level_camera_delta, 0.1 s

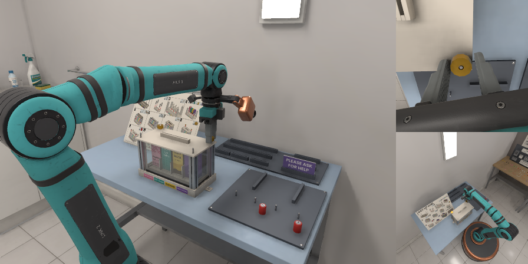R 43 378 892, 0 100 0, 39 0 92, 34. Base. Camera 1377, 0 37 93, 100 1 0

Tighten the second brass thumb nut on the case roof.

R499500500501431500500 B500500500
